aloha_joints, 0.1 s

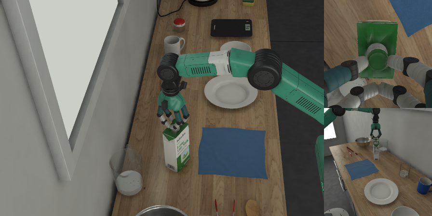R joints 7 49 53 0 78 -160, 676 -73 233, 1 0 -100, -89 45 -1, 21, tips 18 -18 146, 18 19 146, -18 6 142, -18 -6 142. Torso joints 901. Camera 500 1141 1404, 13 -74 -67, -99 -11 -6
[0.117, 0.848, 0.927, -0.002, 1.360, -2.790, 0.17, 0.018, -0.018, 0.146, 0.018, 0.019, 0.146, -0.018, 0.006, 0.142, -0.018, -0.006, 0.142, 0.901]

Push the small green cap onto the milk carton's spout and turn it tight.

[0.118, 0.848, 0.927, -0.001, 1.359, -2.789, 0.05, 0.018, -0.004, 0.141, 0.018, 0.000, 0.139, -0.018, -0.001, 0.139, -0.018, 0.001, 0.139, 0.901]
